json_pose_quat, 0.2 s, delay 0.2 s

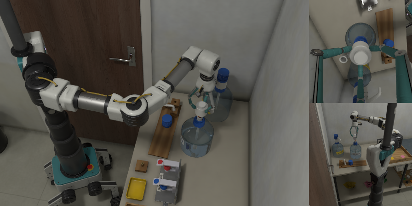R 692 -306 339, 1 0 -100, -24 97 0, 51, tips 0 -31 199, 27 16 199, -29 17 199. Base. Camera 191 -1153 1531, 19 61 -77, 95 -31 -1
{"arm": {"position": [0.692, -0.306, 0.339], "rotation": [0.004, -0.120, 0.993, 0.001], "gripper": 0.051, "thumb": [0.000, -0.031, 0.199], "index": [0.027, 0.016, 0.199], "middle": [-0.029, 0.017, 0.199]}, "base": [0.000, 0.000, 0.000]}

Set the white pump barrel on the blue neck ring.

{"arm": {"position": [0.691, -0.307, 0.297], "rotation": [0.001, -0.120, 0.993, 0.007], "gripper": 0.037, "thumb": [0.000, -0.016, 0.195], "index": [0.004, 0.005, 0.192], "middle": [-0.007, 0.004, 0.192]}}
